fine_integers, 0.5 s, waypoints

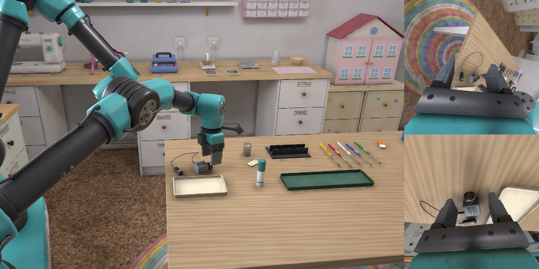R 709 220 854, 1 0 -100, 1 -100 0, 64. L 495 364 962, 56 33 -76, 80 2 60, 64. Camera 232 -782 1433, 37 84 -41, 92 -40 0
70898,21975,85429,-31391,-202,-98,6434,49509,36410,96244,18158,20807,9701,6409

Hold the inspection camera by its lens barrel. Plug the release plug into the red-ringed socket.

67523,18362,94110,-31377,-161,0,6355,49519,36412,96252,18144,20777,9709,6409
